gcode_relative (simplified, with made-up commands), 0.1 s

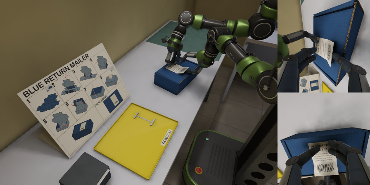R 483 -71 95, 1 1 -100, -25 -97 -1, 20, tips 0 -18 143, 12 19 144, -12 19 145. L 397 -50 119, 72 -19 -67, -64 17 -75, 42, tips 0 31 146, 12 -28 147, -12 -28 147. Base. Camera 248 815 667, 33 -67 -66, -89 -45 1

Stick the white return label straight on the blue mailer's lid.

T1 G91 G1 X0.0 Y0.0 Z0.0 A0.0 B0.0 C0.0 S28.8
T2 G91 G1 X0.6 Y0.5 Z-0.9 A0.0 B0.0 C0.0 S39.9
